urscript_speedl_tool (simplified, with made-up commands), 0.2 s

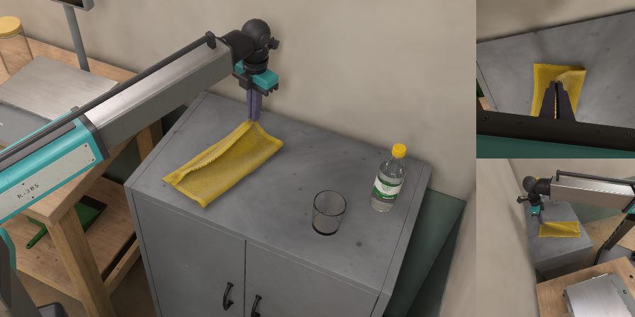R 45 986 1078, 0 100 -1, 70 -1 -71, 4. Camera 1106, 0 73 68, 100 0 0

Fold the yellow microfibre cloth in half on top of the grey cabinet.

speedl(in_tool([0.014, -0.042, 0.046, 0.00, 0.00, 0.00]), a=5)
rq_move(246)
